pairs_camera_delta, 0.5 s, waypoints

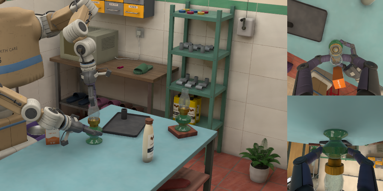R -206 143 1815, 61 25 75, -71 -26 66, 61, tips 0 -39 146, 0 38 146. L -198 35 1783, 11 93 34, 3 34 -94, 23, tips 0 22 130, 0 -17 130. Base. Camera 1542, 3 -94 -34

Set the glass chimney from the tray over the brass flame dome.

R: position x=+0 y=+0 z=+0 grip=-15 thumb thumb_x=+0 thumb_y=+36 thumb_z=-11 index index_x=+0 index_y=-49 index_z=-20 | L: position x=+0 y=+7 z=+3 grip=-15 thumb thumb_x=+0 thumb_y=-19 thumb_z=-11 index index_x=+0 index_y=+29 index_z=-19
